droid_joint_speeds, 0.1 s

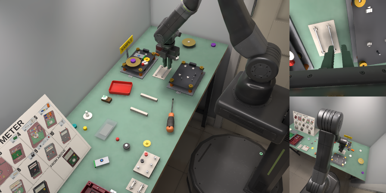R joints -13 44 101 0 35 99, 491 30 68, -1 0 -100, -100 -5 1, 16. Torso joints 492. Base. Camera -84 888 947, 45 -51 -73, -79 -61 -5

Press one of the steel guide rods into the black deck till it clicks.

[-0.01, 0.15, -0.04, -0.14, -0.11, -0.10, 0.86, 0.000, 0.000, 0.000, 0.00]
